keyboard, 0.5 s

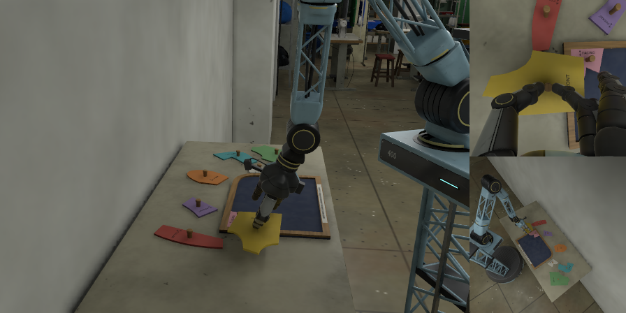R 73 592 1169, -35 92 17, 22 -9 97, 11, tips 0 -18 176, 30 101 174, 0 17 178, -30 99 175. Camera 681, 0 34 94, 100 -1 0

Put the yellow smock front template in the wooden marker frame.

> d27 f1 w33 e21 x11
